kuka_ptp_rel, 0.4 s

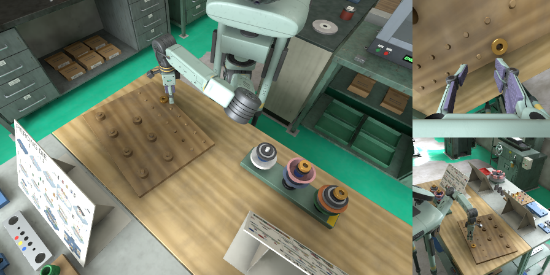R joints -21 112 64 128 56 95 -57, 426 -250 105, 0 0 -100, -84 -54 0, 56. Torso joints 582. Base. Camera 1059 138 835, -54 -17 -82, -37 93 5

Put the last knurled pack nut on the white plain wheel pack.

PTP_REL {A1 9.59, A2 -0.11, A3 4.81, A4 -3.42, A5 3.22, A6 -1.52, A7 -12.72}
